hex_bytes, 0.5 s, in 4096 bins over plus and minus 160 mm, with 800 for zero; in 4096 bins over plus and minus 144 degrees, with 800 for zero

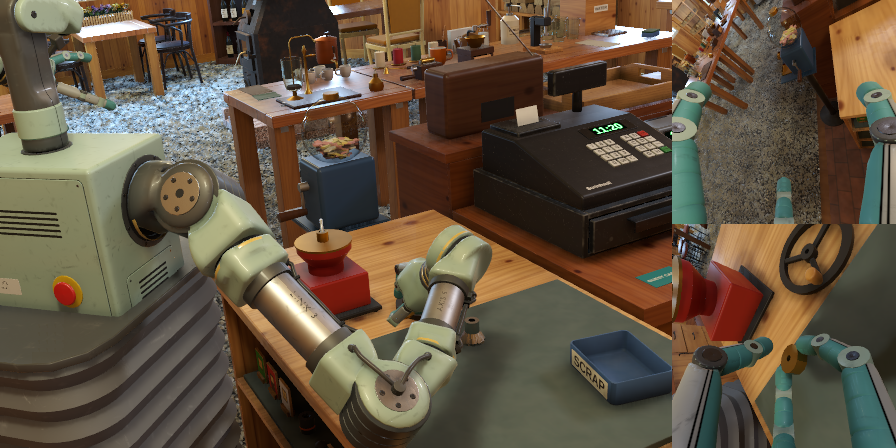R 56 631 1209, -31 65 70, 27 76 -59, 28, tips 0 -21 146, 19 11 147, -20 11 147. L -512 288 1524, 55 50 67, 72 11 -68, 142, tips 0 82 147, 71 -41 147, -71 -41 147. Base. Camera 1590, -4 36 93, 100 10 0

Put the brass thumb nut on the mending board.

8058F58C281D81380BE7C8008008007EA7F87F38008008007FC7F5803800800800000800800800800800800800800800800800800
